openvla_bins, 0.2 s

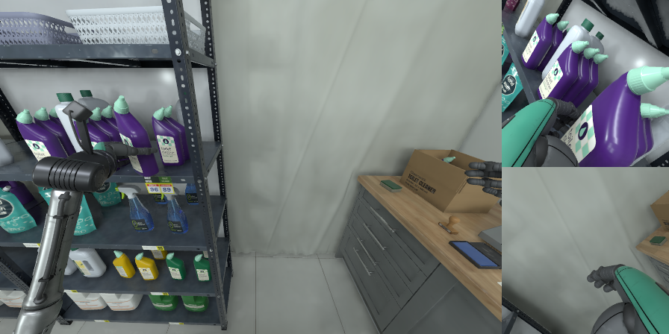R 397 27 277, -79 -4 62, 58 -38 72, 96, tips 15 -17 120, 22 111 122, 4 111 123, -13 112 119, -28 109 99. L -319 -53 480, 34 -18 93, 94 16 -31, 77, tips 16 -1 124, 20 -92 125, 3 -93 126, -13 -93 122, -27 -89 109. Base. Camera 299, 0 -89 -46

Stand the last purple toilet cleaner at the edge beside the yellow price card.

128 128 128 128 128 128 255 128 128 128 128 128 128 128 128 128 128 128 128 128 128 128 130 133 149 130 106 118 165 128 128 128 128 128 128 128 128 128 128 128 128 128 128 128 128 128 128
